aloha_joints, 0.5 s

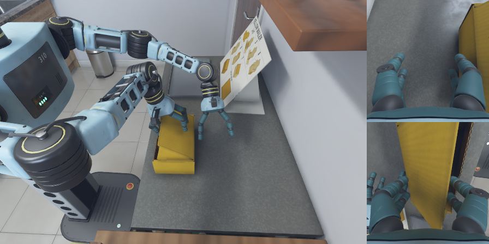R joints 94 17 -96 98 75 -81 -99, 490 8 971, 31 1 -95, -95 -3 -31, 75, tips 19 -45 131, 19 46 129, -19 47 129, -19 -47 131. L joints 74 19 -81 51 109 -56 24, 644 31 922, 18 -63 -75, -98 -13 -12, 98, tips 19 60 133, 19 -54 135, -19 -54 135, -19 54 135. Torso joints 710. Base. Camera 586 -465 1494, -8 69 -72, 100 8 -4
[1.299, 0.338, -1.409, 0.883, 1.902, -0.980, 0.416, 0.88, 0.019, 0.060, 0.133, 0.019, -0.054, 0.135, -0.019, -0.054, 0.135, -0.019, 0.054, 0.135, 1.633, 0.291, -1.684, 1.702, 1.301, -1.414, -1.725, 0.67, 0.019, -0.045, 0.131, 0.019, 0.046, 0.129, -0.019, 0.047, 0.129, -0.019, -0.047, 0.131, 0.710, 0.000, 0.000, 0.000]

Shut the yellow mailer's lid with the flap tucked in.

[1.298, 0.336, -1.409, 0.880, 1.902, -0.980, 0.415, 1.00, 0.019, 0.066, 0.131, 0.019, -0.066, 0.131, -0.019, -0.066, 0.131, -0.019, 0.066, 0.131, 1.614, 0.282, -1.666, 1.656, 1.366, -1.429, -1.774, 0.66, 0.019, -0.043, 0.131, 0.019, 0.045, 0.130, -0.019, 0.049, 0.129, -0.019, -0.043, 0.131, 0.710, 0.000, 0.000, 0.000]
